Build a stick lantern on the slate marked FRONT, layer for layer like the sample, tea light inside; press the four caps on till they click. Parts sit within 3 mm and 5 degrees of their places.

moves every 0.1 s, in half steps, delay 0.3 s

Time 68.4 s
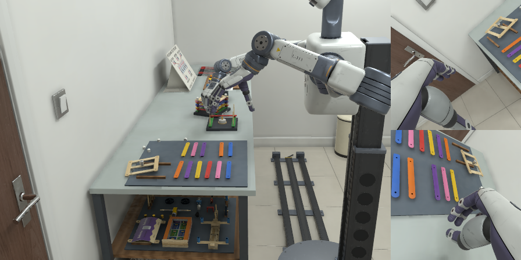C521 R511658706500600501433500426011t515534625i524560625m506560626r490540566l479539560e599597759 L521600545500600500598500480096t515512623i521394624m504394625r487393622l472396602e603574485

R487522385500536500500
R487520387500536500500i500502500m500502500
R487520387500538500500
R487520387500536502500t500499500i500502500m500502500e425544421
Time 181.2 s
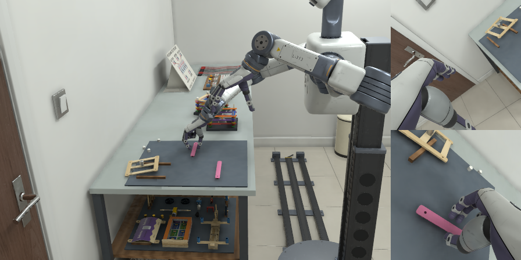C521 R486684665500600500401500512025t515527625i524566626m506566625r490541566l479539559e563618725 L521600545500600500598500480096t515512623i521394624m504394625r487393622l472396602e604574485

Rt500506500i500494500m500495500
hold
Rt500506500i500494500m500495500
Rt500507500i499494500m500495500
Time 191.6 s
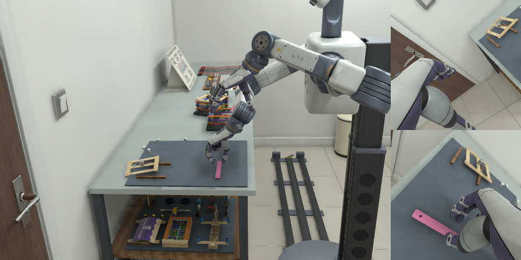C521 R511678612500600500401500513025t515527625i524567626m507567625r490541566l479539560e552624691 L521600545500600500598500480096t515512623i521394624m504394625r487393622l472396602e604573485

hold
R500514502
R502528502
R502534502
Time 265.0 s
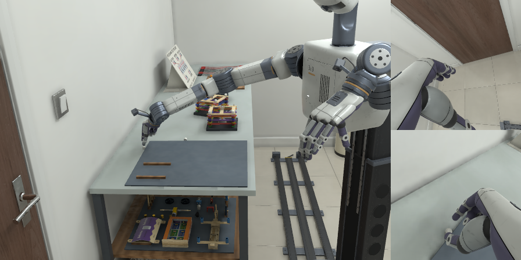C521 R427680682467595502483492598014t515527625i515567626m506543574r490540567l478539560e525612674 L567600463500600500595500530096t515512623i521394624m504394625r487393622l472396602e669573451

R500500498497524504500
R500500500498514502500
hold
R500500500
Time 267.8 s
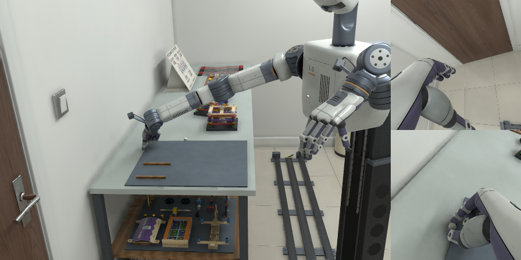C521 R427687682464593508513497599003t515533625i515559626m506543574r490541567l478539560e519616658 L567600463500600500595500530096t515512623i521394624m504394625r487393622l472396602e669573451

hold
hold
R500486500
R504466503
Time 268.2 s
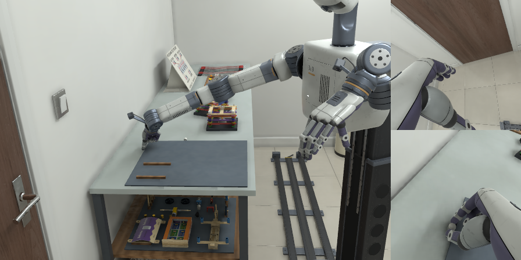C521 R427687682464593508513497599003t515533625i516559626m506544572r490540564l479539558e519616658 L567600463500600500595500530096t515512623i521394624m504394625r487393622l472396602e669573451

R518442514500498500500
R537428526500496500500
R562436544500494500500
R581454554500492500500e571458621
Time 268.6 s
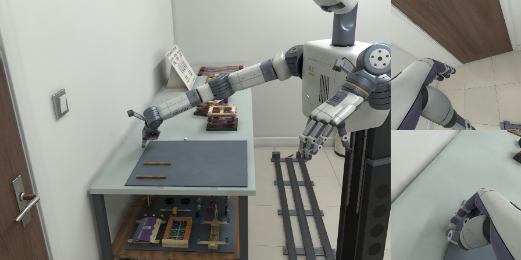C521 R428683683464593508513497599003t515533625i516559626m506544572r490540564l479539558e520614661 L567600463500600500595500530096t515512623i521394624m504394625r487393622l472396602e669573451

R590466560500490500500
R594468561498490500500
R594470561498490500500
R592470560500490500500
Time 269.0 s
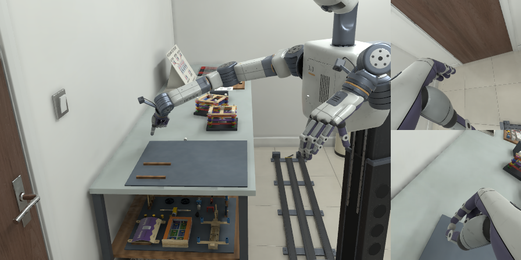C521 R441671691464593507508496600003t515533625i516559626m506544572r490540564l479539558e530607684 L567600463500600500595500530096t515512623i521394624m504394625r487393622l472396602e669573451

R591470562500490500500
R591470562500490500500
R590470560498490498500
R590470560498490498500
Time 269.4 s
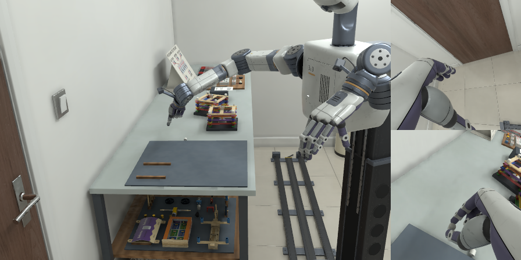C521 R460665703463593504501496600003t515533625i516559626m506544572r490540564l479539558e548598703 L567600463500600500595500530096t515512623i521394624m504394625r487393622l472396602e669573451

R590468560500492500500
R590470560500492500500e597438523
R592476560500488500500e598438512
R592482560498486500500e595442506
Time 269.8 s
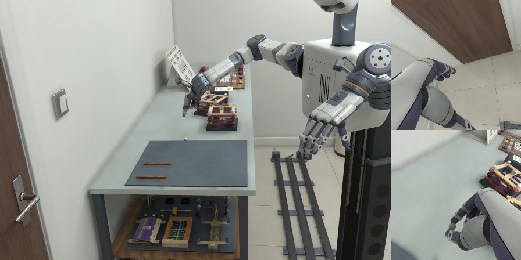C521 R478659716463593501494497600003t515533625i516559626m506544572r490540564l479539558e567585713 L567600463500600500595500530096t515512623i521394624m504394625r487393622l472396602e669573451

R593490563500488498500e588442498
R591494562500490500500
R591502562500492500500
R593498563500492500500
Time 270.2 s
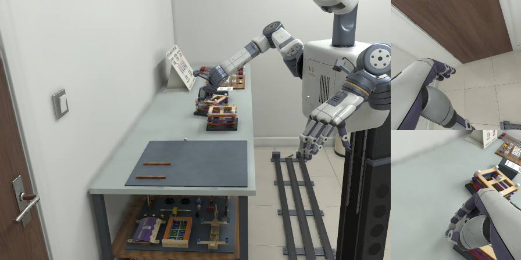C521 R497654728463593498486497599003t515533625i516559626m506544572r490540564l479539558e587572716 L567600463500600500595500530096t515512623i521394624m504394625r487393622l472396602e668574451

R593500563500490500500
R593498563500490500500
R595498565500490500500
R593498563500490500500
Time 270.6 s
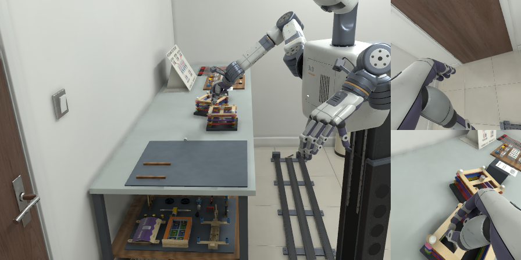C521 R516654740463593496480497598003t515533625i516559626m506544572r490540564l479539558e603562714 L567600463500600500595500530096t515512623i521394624m504394625r487393622l472396602e669573451

R588502559500490500500
R577506553500492500500
R552516535
R527526518500498498500
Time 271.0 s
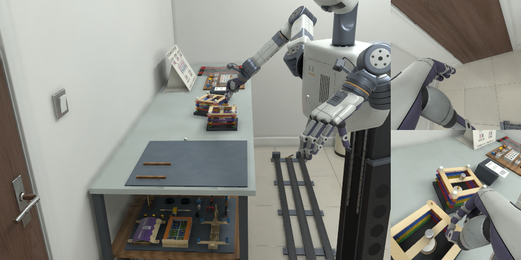C521 R536654753463593493473497596003t515533625i516559626m506544572r490540564l479539558e616556710 L567600463500600500595500530096t515512623i521394624m504394625r487393622l472396602e669573451

R507520506
hold
hold
hold
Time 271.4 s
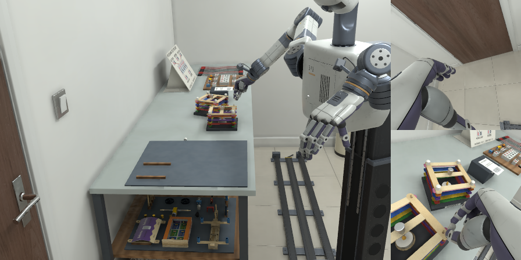C521 R545657759464593492470497595003t515533625i516559626m506544572r490540564l479539558e621558708 L567600463500600500595500530096t515512623i521394624m504394625r487393622l472396602e669573451

R491504496
R481506492
R481508492
R493508496
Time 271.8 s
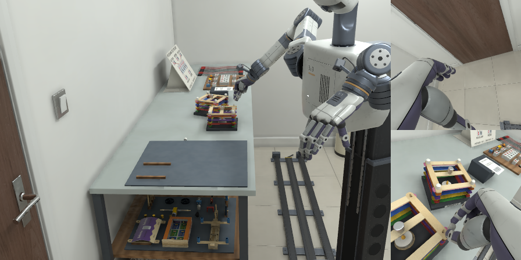C521 R545658759464593492470497595003t515533625i516559626m506544572r490540564l479539558e621558709 L567600463500600500595500530096t515512623i521394624m504394625r487393622l472396602e669573451

R500510500
R502510500
R500512500
R500512500
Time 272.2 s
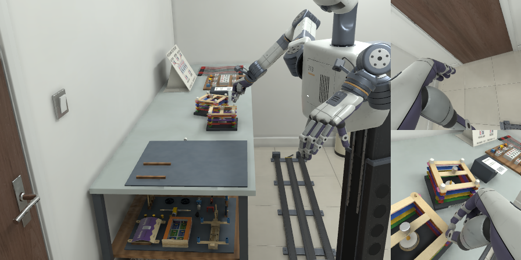C521 R542659758464593492470497595003t515533625i516559626m506544572r490540564l479539558e620560709 L567600463500600500595500530096t515512623i521394624m504394625r487393622l472396602e669573451

R498510500
R500508500
R500506500
R500506500
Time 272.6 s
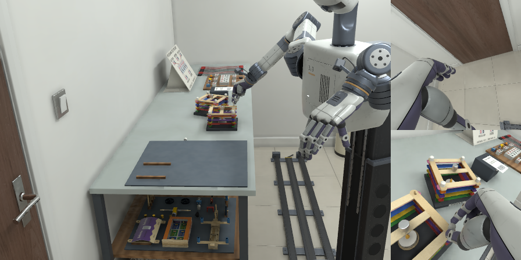C521 R542662758464593492470497595003t515533625i516559626m506544572r490540564l479539558e621562710 L567600463500600500595500530096t515512623i521394624m504394625r487393622l472396602e669573451

hold
hold
R500500500
hold
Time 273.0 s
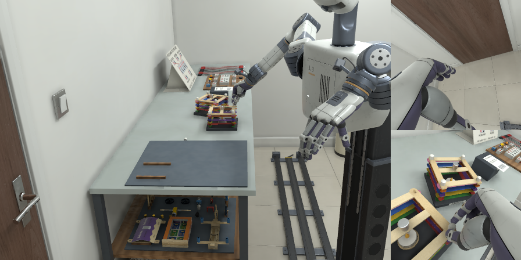C521 R542663758464593492470497595003t515533625i516559626m506544572r490540564l479539558e621564710 L567600463500600500595500530096t515512623i521394624m504394625r487393622l472396602e669573451

hold
R500504500
R500508500t500502499i500499499l500500499
Rt500501500i500499500l500500499
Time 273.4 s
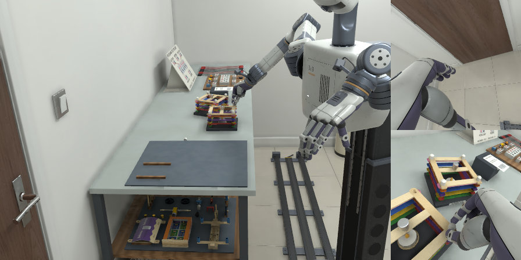C521 R542663758464593492470497595003t515533625i516559626m506544572r490540564l479539558e621564710 L567600463500600500595500530096t515512623i521394624m504394625r487393622l472396602e669573451

Rt500499500i500501500l500500501
Rt500496500i500503500l500500501
Rt500495500i499505500
hold
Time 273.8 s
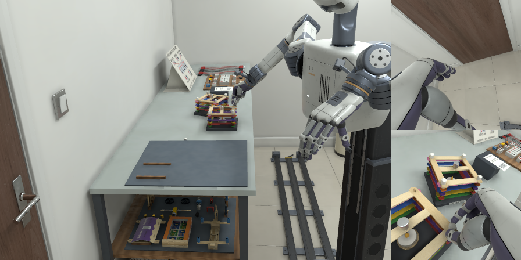C521 R542664758464593492470497595004t515533625i516560626m506544572r490540564l479539557e621565711 L567600463500600500595500530096t515512623i521394624m504394625r487393622l472396602e669573451

Rt500499500m500500501r500500501
Rm500500502r500500502l500500501
Rt500501500
Rt500501500
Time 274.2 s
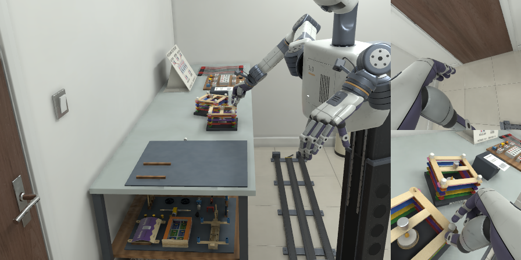C521 R542664758464593492470497595011t515528625i515564626m506544572r490540564l479539558e621565711 L567600463500600500595500530096t515512623i521394624m504394625r487393622l472396602e669573451

Ri500499499r500500501
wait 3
R500490500i500501500
R500478500t500499500i500502500
R500464500
R500454500t500498499i500502500
R500444500
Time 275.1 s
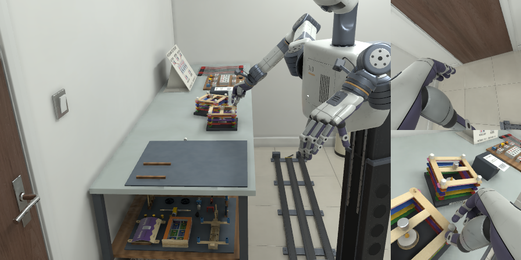C521 R542663758464593492470497595009t515529625i515563625m506544574r490540566l478539559e621565711 L567600463500600500595500530096t515512623i521394624m504394625r487393622l472396602e669573451

R500440500t500499500i500502500
R498450500
R500466500
R498484500
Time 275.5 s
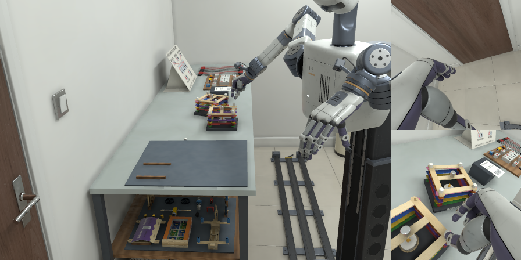C521 R542653758464593492470497595012t515528624i515565625m506544574r490540566l478539559e620556708 L567600463500600500595500530096t515512623i521394624m504394625r487393622l472396602e669573451

hold
hold
hold
hold
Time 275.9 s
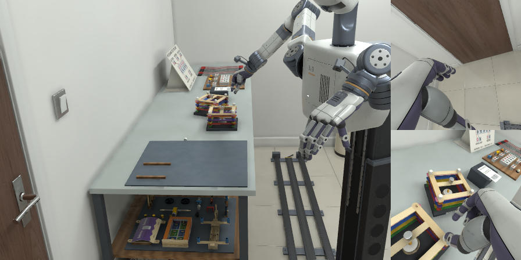C521 R542647758464593492470497595013t515527625i515566625m506544574r490540566l478539559e618548705 L567600463500600500595500530096t515512623i521394624m504394625r487393622l472396602e669573451

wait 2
R498498500
R488496498502498500500
R474494497504494499500
R458492493506490499500
R447490491507486497500
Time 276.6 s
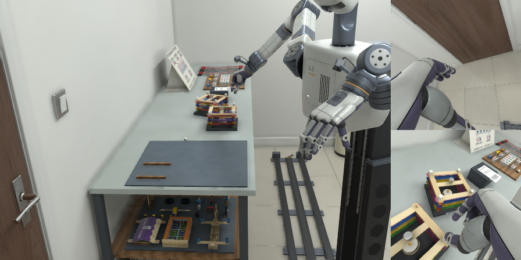C521 R542647758464593492470497595013t515527625i515566625m506544574r490540566l478539559e618548705 L567600463500600500595500530096t515512623i521394624m504394625r487393622l472396602e669573451

R432488486509484498500
R421486479511482498500
R408484472513480499500e456512513
R399482464515478497500e454514513
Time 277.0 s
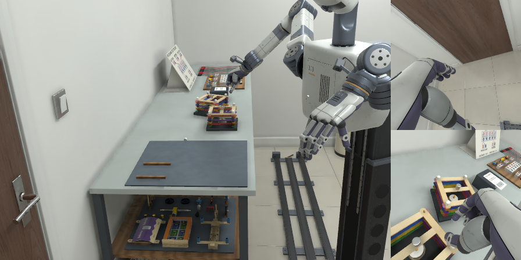C521 R534645757466594493464493593013t515527625i515567625m506544574r490540566l478539559e614548706 L567600463500600500595500530096t515512623i521394624m504394625r487393622l472396602e669573451

R393482457515476497500e450518514
R387484446513474499500e444520513
R383486436513472499500e440526514
R381490424513472499500
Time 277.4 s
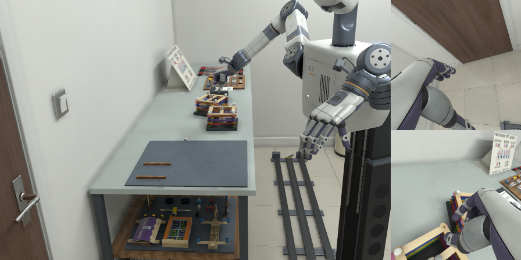C521 R516642752468595497451487586013t515527625i515567625m506544574r490540566l478539559e604549709 L567600463500600500595500530096t515512623i521394624m504394625r487393622l472396602e669573451

R381490416511472498500
R387492407508472500500
R392492400506472499500
R401494395506474499500
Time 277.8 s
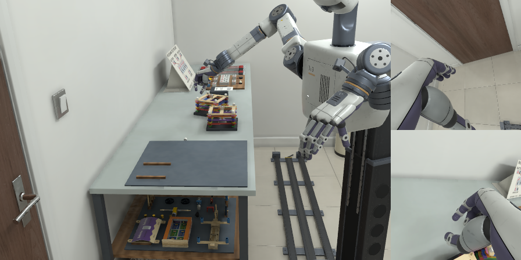C521 R493639739470596500435480574013t515527625i515567625m506544574r490540566l478539559e592554711 L567600463500600500595500530096t515512623i521394624m504394625r487393622l472396602e669573451

R411496398502474498500
R421496398500476500500e445562501
R433496402498478500500e449562498
R444498406495480497500e452568494
